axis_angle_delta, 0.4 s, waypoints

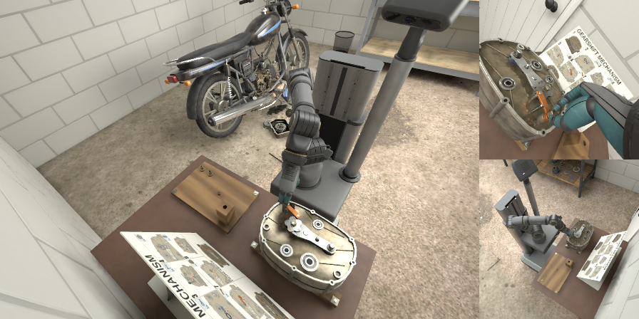R 361 59 144, 5 1 -100, 98 17 5, 1, tips 12 30 104, 14 51 105, 6 37 57. Base. Camera 700 189 695, -52 -44 -73, -60 79 -6

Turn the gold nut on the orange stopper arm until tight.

position: 0.0 0.1 0.0; rotation: 0.00 0.00 -1.00 53.7; gripper: 0.0; thumb: 0.3 1.3 -0.5; index: 0.2 -1.5 -0.6; middle: 0.0 0.0 -0.3
base: 0.0 0.0 0.0
